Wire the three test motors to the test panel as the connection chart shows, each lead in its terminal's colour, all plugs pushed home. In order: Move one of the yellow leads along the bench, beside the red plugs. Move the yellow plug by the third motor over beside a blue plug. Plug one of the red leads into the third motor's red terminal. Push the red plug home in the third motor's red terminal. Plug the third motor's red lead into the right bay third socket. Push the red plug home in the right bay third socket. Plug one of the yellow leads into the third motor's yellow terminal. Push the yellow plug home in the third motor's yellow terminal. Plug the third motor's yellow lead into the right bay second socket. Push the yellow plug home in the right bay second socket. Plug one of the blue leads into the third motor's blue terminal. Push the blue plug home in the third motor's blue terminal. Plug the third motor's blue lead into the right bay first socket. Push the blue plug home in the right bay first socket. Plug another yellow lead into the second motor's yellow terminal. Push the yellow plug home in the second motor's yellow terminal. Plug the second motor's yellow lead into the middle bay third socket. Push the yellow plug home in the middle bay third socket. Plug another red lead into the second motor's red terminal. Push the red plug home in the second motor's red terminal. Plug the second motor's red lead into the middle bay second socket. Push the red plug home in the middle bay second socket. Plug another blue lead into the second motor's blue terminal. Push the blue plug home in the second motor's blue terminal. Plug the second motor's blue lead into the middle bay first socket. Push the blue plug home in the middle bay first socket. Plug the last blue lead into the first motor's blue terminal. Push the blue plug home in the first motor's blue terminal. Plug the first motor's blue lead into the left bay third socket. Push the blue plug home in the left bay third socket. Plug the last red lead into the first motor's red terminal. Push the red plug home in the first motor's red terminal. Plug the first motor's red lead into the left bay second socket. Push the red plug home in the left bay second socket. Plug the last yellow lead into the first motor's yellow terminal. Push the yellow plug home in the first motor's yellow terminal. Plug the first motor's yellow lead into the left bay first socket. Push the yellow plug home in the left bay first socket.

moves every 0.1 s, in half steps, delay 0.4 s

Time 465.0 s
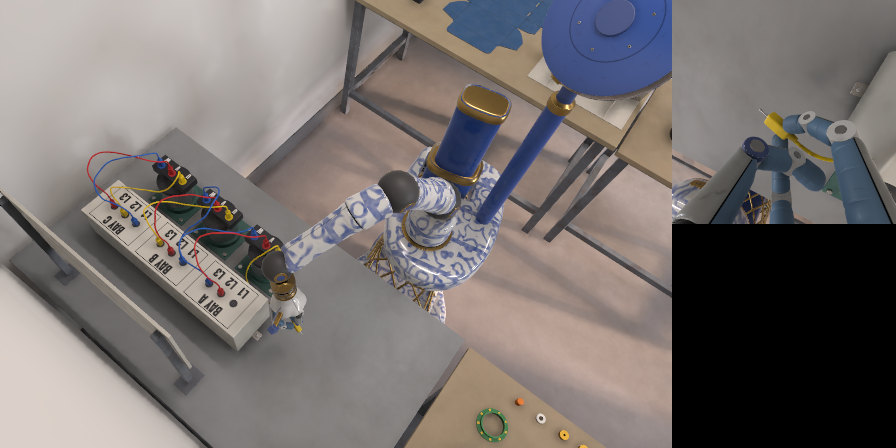C561 R506831356517596479436527572019t500528600i511501642m487502645e561739405

R482400541520494518500
R484400540520494518500
R484400540520494518500
R484400540520494518500
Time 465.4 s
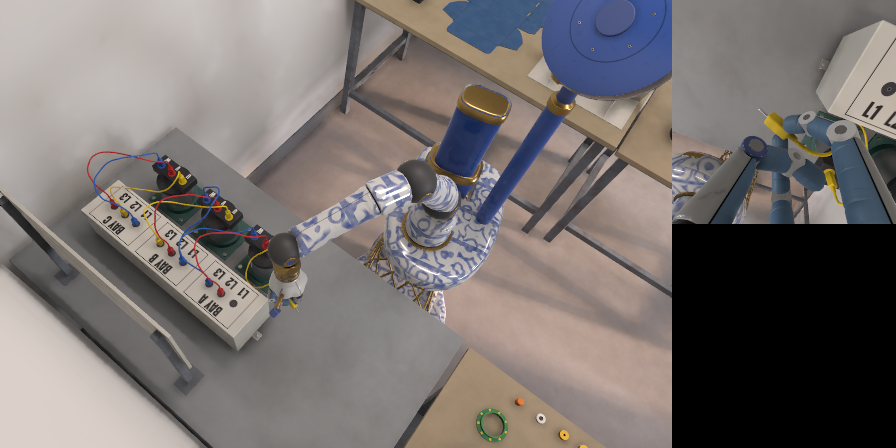C561 R503810365505600493430508571019t500528600i512501642m487503645e569732408

R482400541521492520500
R479402542521492522500
R476410540522492524500
R469430538525494527500
